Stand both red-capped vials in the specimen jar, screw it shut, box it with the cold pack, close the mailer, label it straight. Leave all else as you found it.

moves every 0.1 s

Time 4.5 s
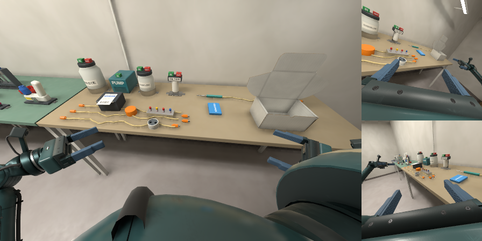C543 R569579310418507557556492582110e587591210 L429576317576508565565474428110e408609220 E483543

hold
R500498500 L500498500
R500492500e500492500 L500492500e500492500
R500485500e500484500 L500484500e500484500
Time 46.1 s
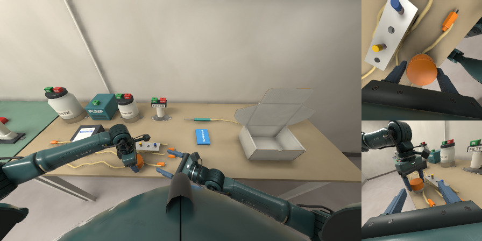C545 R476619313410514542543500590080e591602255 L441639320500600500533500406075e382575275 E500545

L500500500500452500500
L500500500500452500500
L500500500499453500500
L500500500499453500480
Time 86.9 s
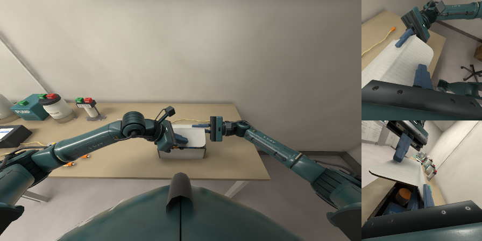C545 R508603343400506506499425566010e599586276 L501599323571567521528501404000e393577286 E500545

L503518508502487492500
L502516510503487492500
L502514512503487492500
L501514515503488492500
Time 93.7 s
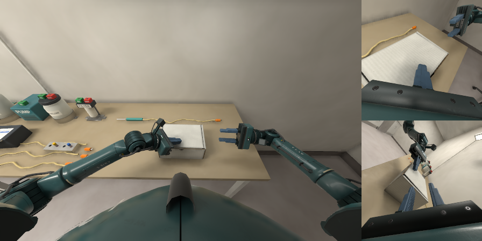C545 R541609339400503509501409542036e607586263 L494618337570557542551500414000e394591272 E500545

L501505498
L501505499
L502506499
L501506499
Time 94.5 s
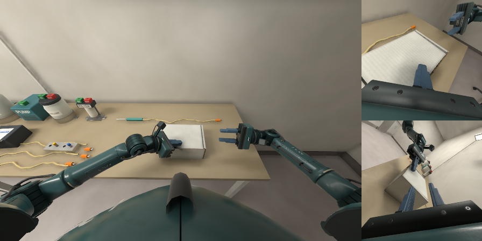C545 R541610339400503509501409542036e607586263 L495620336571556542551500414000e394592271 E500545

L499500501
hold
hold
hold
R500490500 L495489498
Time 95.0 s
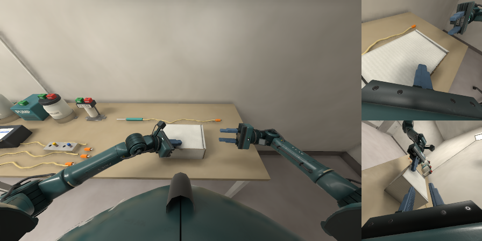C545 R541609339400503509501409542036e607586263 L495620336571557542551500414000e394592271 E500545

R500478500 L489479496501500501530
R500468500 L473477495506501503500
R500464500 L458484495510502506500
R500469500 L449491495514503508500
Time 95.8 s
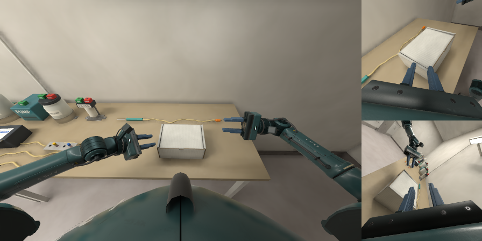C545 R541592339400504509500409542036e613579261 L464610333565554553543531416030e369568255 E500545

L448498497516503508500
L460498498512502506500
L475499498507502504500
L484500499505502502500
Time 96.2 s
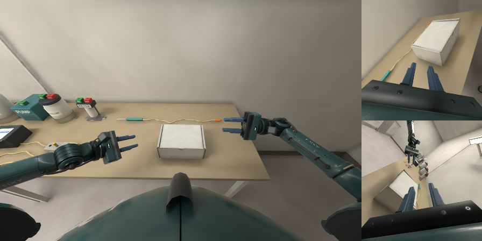C545 R541592339400503509501409542036e613580262 L445610332561550561536552422030e363554247 E500545

L484500499504501502500
L484500499504501503500
L485499499505501503500
Re500501500 L483499500505501503500e498484498
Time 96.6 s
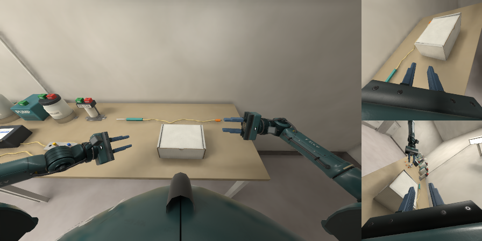C545 R541592339400503509501409542036e613580261 L438609331561548563532558425030e362548245 E500545

L480499500505501503500e497483497
L476498500507501503500e498486493
L476499497507502503500
L477500497506502504500
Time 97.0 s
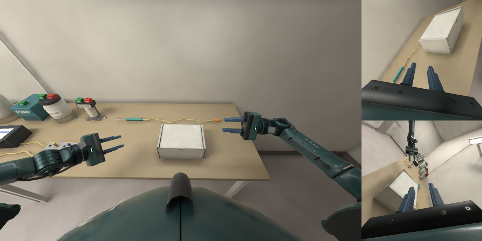C545 R541592339400503509501409542036e613580261 L428609330560544567528567431030e361542243 E500545

L473499498508502505500
L460498497512502507500
L449497497515503508500
L444496496516503508500
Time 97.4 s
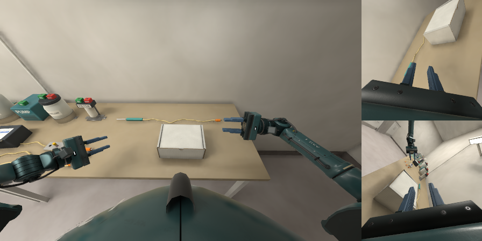C545 R541592339400503509501409542036e613580261 L412607329558538571519579442030e360538237 E500545

Re500500501 L445496496516503508500e500496488
L446496497516503509500
L453496498514503508500
L466499497510502505500
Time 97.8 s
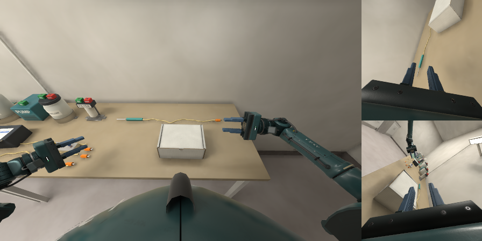C545 R541592339400503509501409542036e613580262 L390606327558529576506592460030e361536234 E500545

L479499498507501503500
L490499500
hold
hold
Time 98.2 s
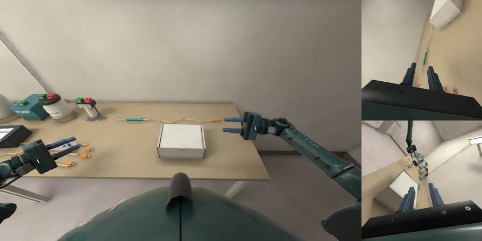C545 R541592339400503509501409542036e613580261 L384605327558526577503594466030e361537234 E500545

hold
hold
B500502500
B500505500
B500508500
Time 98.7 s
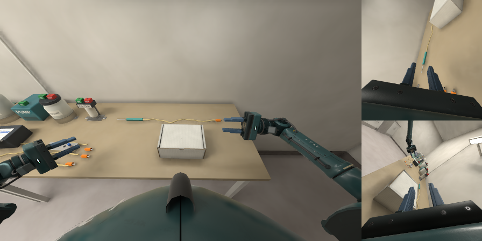C545 R540592339400503509501409542036e613580261 L384605327558526577503594466030e360537234 E500545

B500510500
B500513500
B500516500
B500518500
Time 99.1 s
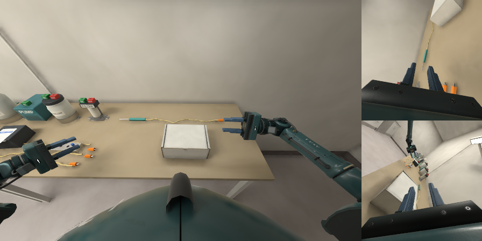C545 R540592339400503509501409542036e612580261 L384605327558526577503594466030e359537234 E500545

B500521500
B500523500
B500526500
B500527500
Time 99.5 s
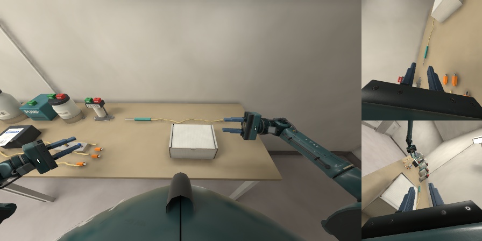C545 R541592339400503509501409542036e613580261 L384605327558526577503594466030e361537234 E500545

B500530500
B500531500
B500533500
B500535500
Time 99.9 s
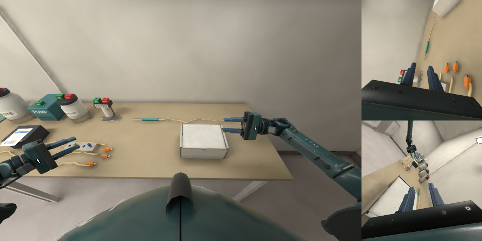C545 R541592339400503509501409542036e613580261 L384605327558526577503594466030e361537234 E500545

B500536500
B500537499
B500539499
B500539500
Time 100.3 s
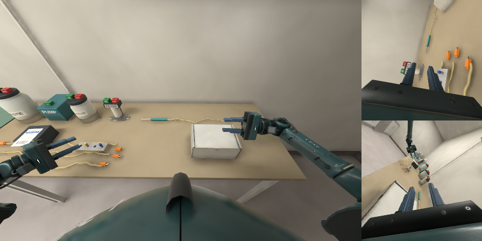C545 R541592339400503509501409542036e613580261 L384605327558526577503594466030e361537234 E500545

B500541500
B501541500
B501541500
B500541500
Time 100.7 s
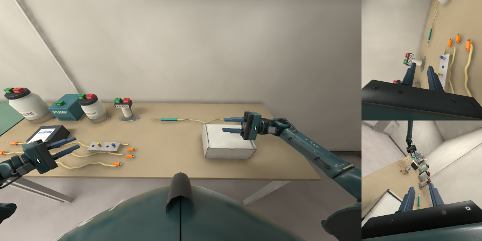C545 R541592339400503509501409542036e613580261 L384605327558526577503594466030e361537234 E500545

B500541500
B500541500
B500541500
B500540500
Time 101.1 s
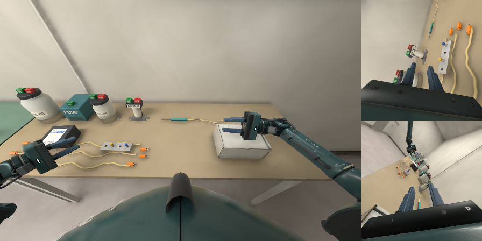C545 R541592339400503509501409542036e611580261 L384605327558526577503594466030e358537234 E500545

B500539500
B500538500
B500537500
B500536500
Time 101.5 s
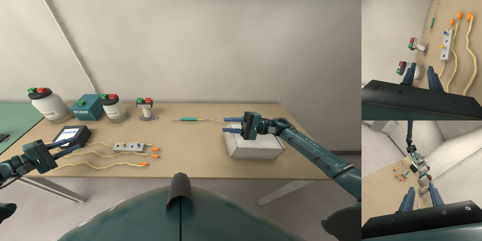C545 R541592339400503509501409542036e613580261 L384605327558526577503594466030e360537234 E500545

B500534500
B500533500
B500531500
B500529500
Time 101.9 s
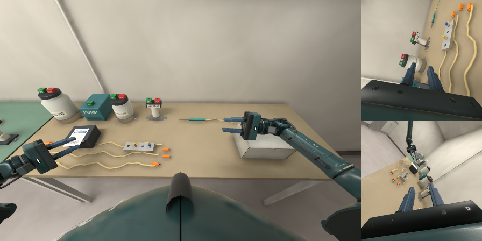C545 R541592339400503509501409542036e613580261 L384605327558526577503594466030e361537234 E500545

B500526499
B500524499
B500522500
B500520501
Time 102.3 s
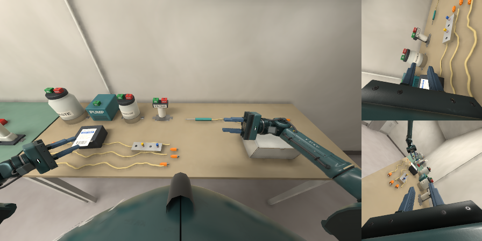C545 R541592339400503509501409542036e613580261 L384605327558526577503594466030e361537234 E500545

B500517500
B500515500
B500512500
B500509500
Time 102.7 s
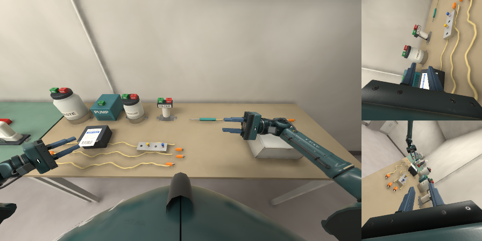C545 R541592339400503509501409542036e612580261 L384605327558526577503594466030e360537234 E500545

B500506500
hold
hold
hold
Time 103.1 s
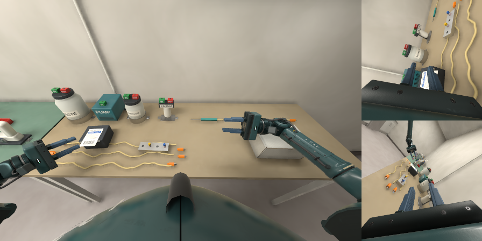C545 R541592339400503509501409542036e613580261 L384605327558526577503594466030e361537234 E500545

hold
hold
L510502499
L522504498
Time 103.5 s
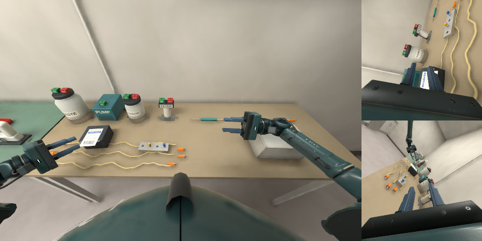C545 R541592339400503509501409542036e613580261 L385605327558526577503594466030e361537234 E500545

L535507497
L543510497
L546515497500501500500
L541520497
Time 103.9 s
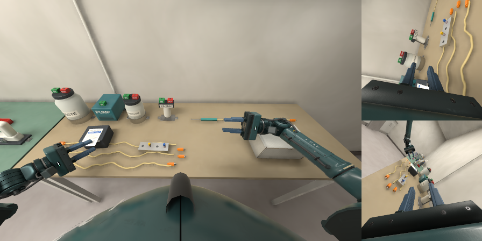C545 R541592339400503509501409542036e613580261 L402610326558526577503594466030e360539236 E500545

L517527498
L488530502
L465524504
L455515505
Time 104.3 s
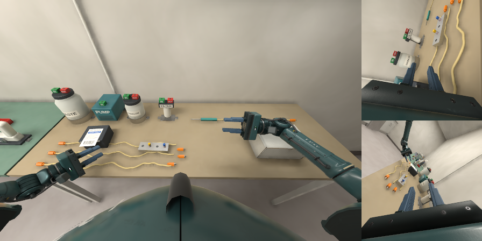C545 R541592339400503509501409542036e613580261 L403620326559526577503594466030e361544243 E500545

L453508504
L456506504
L466503504
L478502503
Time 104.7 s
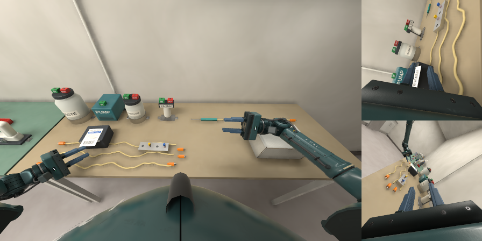C545 R541592339400503509501409542036e613580261 L383623328559526577503594466030e362547246 E500545

L488501501
hold
L500500500
hold
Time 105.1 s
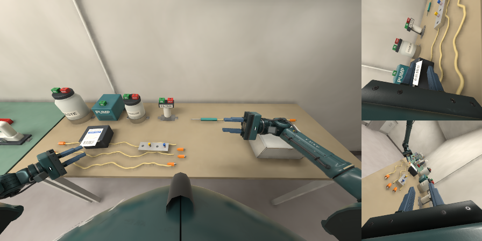C545 R541592339400503509501409542036e613580261 L380624328559526577503594466030e362547246 E500545

hold
L498501507
L497501514
L497502519
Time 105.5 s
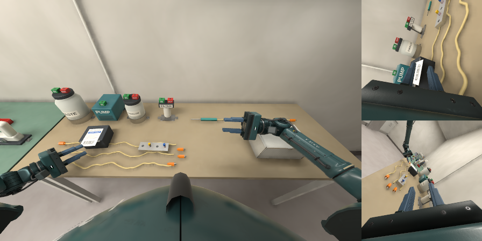C545 R541592339400503509501409542036e613580262 L380624331559526577503594466030e362549248 E500545

L497502520
L499501518
L499500513
L499500507
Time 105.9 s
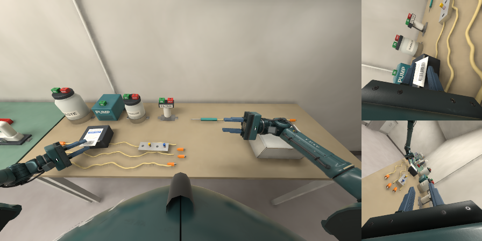C545 R541592339400503509501409542036e613580261 L379624338559526577503594466030e363552252 E500545

hold
hold
L501500500500500500470
hold
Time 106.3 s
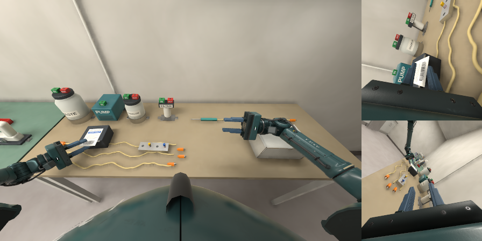C545 R541592339400503509501409542036e613580261 L379624339559526577503594466029e364552253 E500545

hold
hold
hold
hold
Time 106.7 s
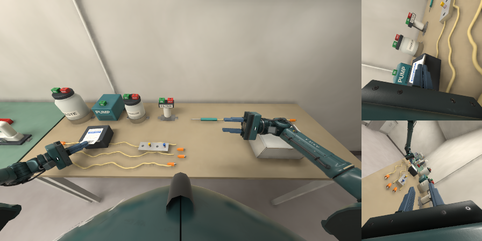C545 R541592339400503509501409542036e613580261 L379624339559526577503594466000e364552253 E500545

hold
hold
R495503506494503499464 L500489498
R489506512487507497500 L500477496
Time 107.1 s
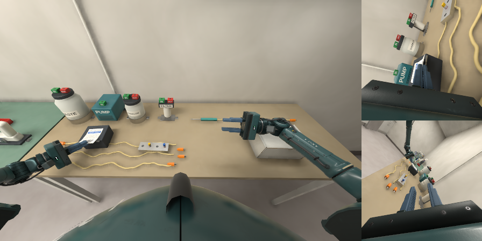C545 R539593340401505511501412547026e613580262 L379621338559526577503594466000e363551252 E500545

R483509518480510496500 L500466492
R479512522475513495500 L502459492
R476514525473515495500 L512459496500501500500
R476514525472515494500 L525464500
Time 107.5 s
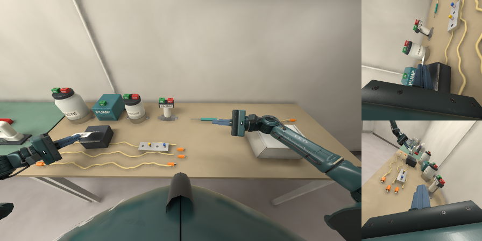C545 R530598350405519525507434575000e612578266 L382605336559526576503594466000e361541241 E500545

R477515525472515494500 L539476504500502500500
R477515525471516494500 L548488508500502500500
R476515524471516494500 L553495511500502500500
R477514523471515494500 L553496511500502500500
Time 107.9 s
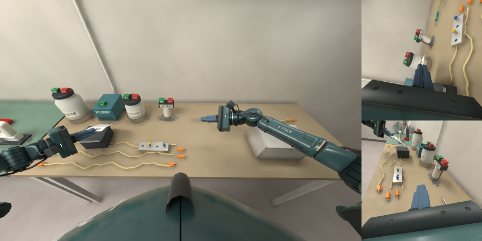C545 R521604359413537533519463591000e609572278 L400601339560526575502594466000e361540239 E500545

R478514522472514495500 L552496510500502500500
R481512520475514495500e481476534 L552496509500502500500
R485510515480511496500e483479527 L553495509500502500500
R490506510486508497500e487486518 L553495510500502500500e504509524
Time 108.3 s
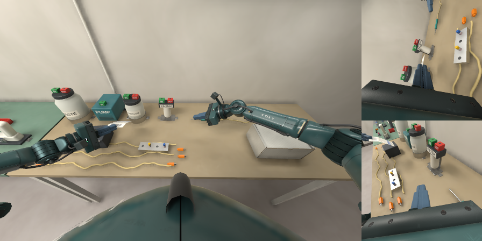C545 R513609367423555531536497593000e601563291 L425599344563526573501594466000e361543246 E500545

R495504504 L551496510
L549495510500502500500
L541498506
R500500500500500500500 L533497506
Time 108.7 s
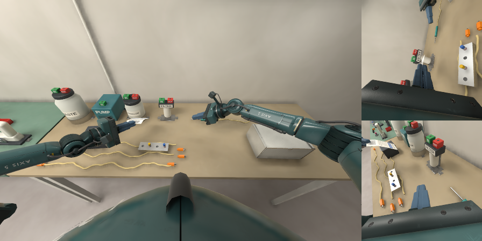C545 R512610368424557531537500593000e599562293 L443597348564526572500594465000e364550256 E500545

L527497504500501500500
L529496505
L537496508501501500500
L546497510500502500500
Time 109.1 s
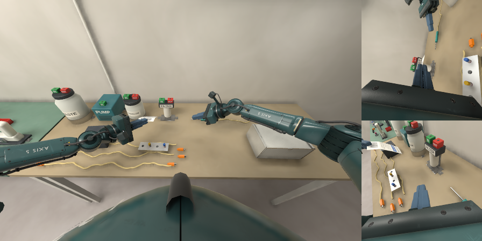C545 R512610368424557531537500593000e599562294 L458596351566525571500594466000e368552266 E500545

L548497509
L545497509500501501500
L535498507500501501500
L523498505
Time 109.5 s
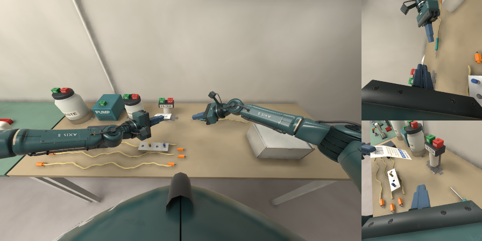C545 R512610368424557531537500593000e599562293 L475595354567526570499594466000e377550283 E500545

L511499502e507495511
L504499500
hold
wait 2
B500499500
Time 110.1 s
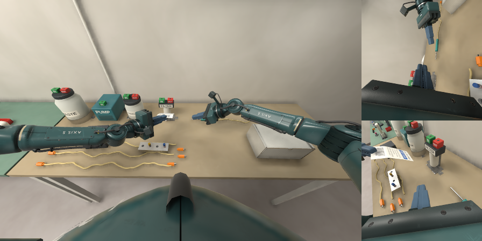C545 R512610368424557531537500593000e599562294 L477594354567526570499594466000e379549286 E500545

B500496500
B499493500
B499491500
B499489500
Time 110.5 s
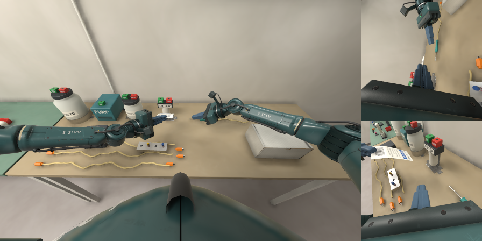C545 R512610368424557531537500593000e600562293 L477594354567526570499594466000e380549286 E500545

B499486500
B498483500
B498481500
B498479500
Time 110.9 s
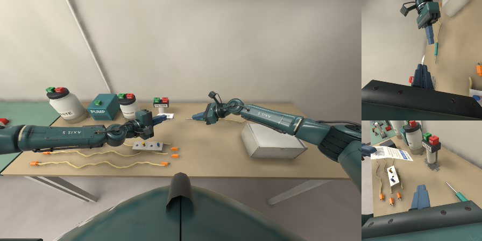C545 R512610368424557531537500593000e600562293 L477594354567526570499594466000e380549286 E500545

B498477501
B498474501
B498473500
B497471500
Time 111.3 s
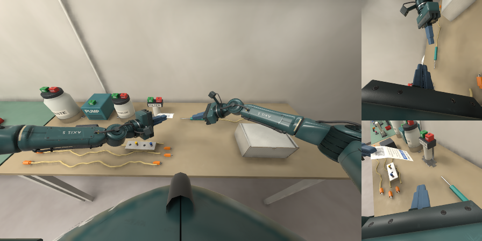C545 R512610368424557531537500593000e599562294 L477594354567526570499594466000e379549286 E500545

B497469500
B497466500
B497465500
B496464501
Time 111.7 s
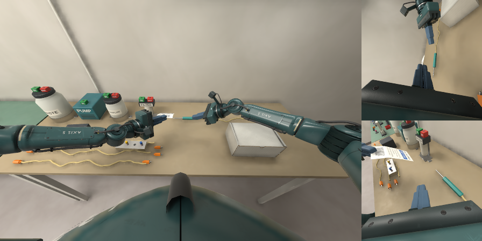C545 R512610368424557531537500593000e599562294 L477594354567526570499594466000e379549286 E500545

B496463501
B497462500
B497461500
B496460500
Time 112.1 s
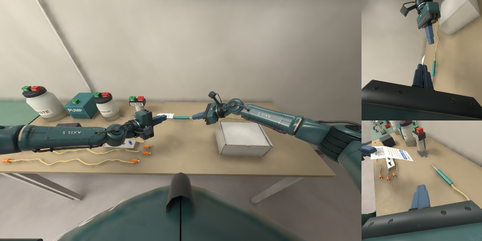C545 R512610368424557531537500593000e599562293 L477594354567526570499594466000e379549286 E500545

B496459501
B496459501
B496458500
B496459500
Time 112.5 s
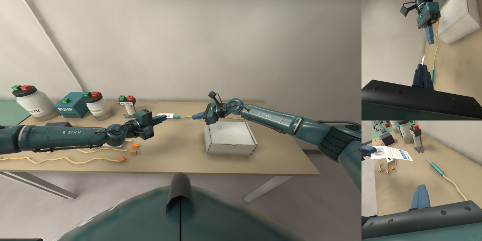C545 R512610368424557531537500593000e599562293 L477594354567526570499594466000e379549286 E500545

B496459500
B496458501
B496459500
B497459500
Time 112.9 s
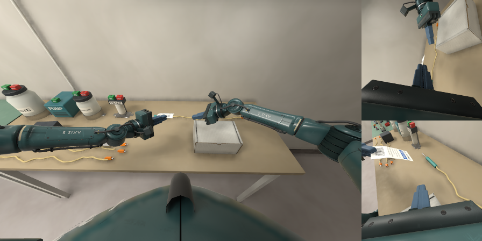C545 R512610368424557531537500593000e599562294 L477594354567526570499594466000e379549286 E500545

B497460500
B497461501
B496462501
B496464500
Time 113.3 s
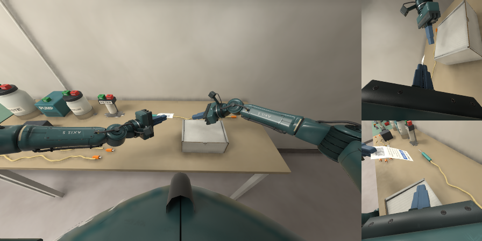C545 R512610368424557531537500593000e599562294 L477594354567526570499594466000e379549286 E500545

B496465500
B497467500
B497467501
B497470501
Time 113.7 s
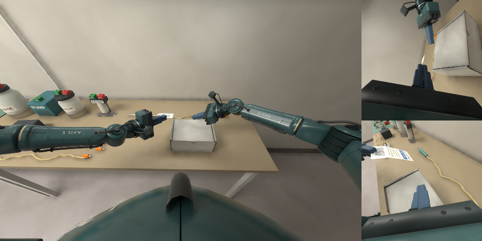C545 R512610368424557531537500593000e601562293 L477594354567526570499594466000e381549286 E500545

B498471500
B498474500
B498475500
B498478500
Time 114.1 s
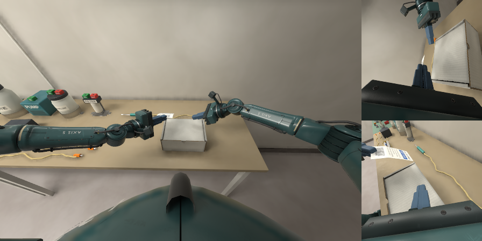C545 R512610368424557531537500593000e599562293 L477594354567526570499594466000e379549286 E500545

B498480500
B498483500
B498485500
B499487500
